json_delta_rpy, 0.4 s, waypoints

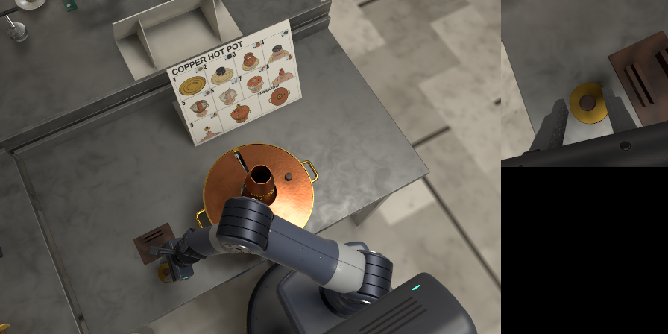R 349 428 803, 7 49 -87, 99 -14 0, 44. Base. Camera 56 339 2195, 32 -19 -93, -45 -89 3

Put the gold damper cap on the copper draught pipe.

{"arm": {"position": {"x": 1.0, "y": 2.0, "z": -31.1}, "rotation": {"roll": 0.1, "pitch": -0.1, "yaw": -0.1}}, "base": {"forward": 0.0, "left": 0.2, "turn_left": 0.0}}
